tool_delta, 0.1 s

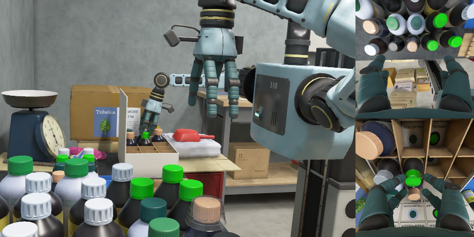R -117 331 1530, -27 96 -7, 23 0 -97, 32, tips 18 -24 131, 19 24 131, -19 24 131, -19 -24 131. L 65 89 652, 0 100 0, -21 0 98, 112, tips 19 66 131, 19 -66 131, -19 -66 131, -19 66 131. Base. Camera 1226, 1 18 98, 100 -6 0

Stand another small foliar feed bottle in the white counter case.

R485539484500500500499t500500500i500500500m500500500r500500500 L500500500500500500500
